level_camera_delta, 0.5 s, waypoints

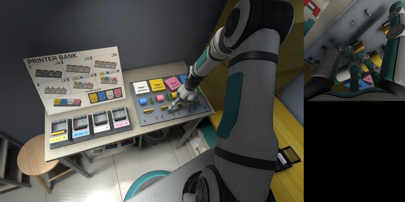R 258 778 514, 0 100 1, -27 -1 96, 3, tips 0 -9 146, 99 -32 140, 6 8 146, -6 8 147, -99 -32 140. Base. Camera 815, 8 83 55, 100 -10 0

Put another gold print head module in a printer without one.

R497479499500500500519t500530475i491503505m484477478r516475478l508503505 B500500500
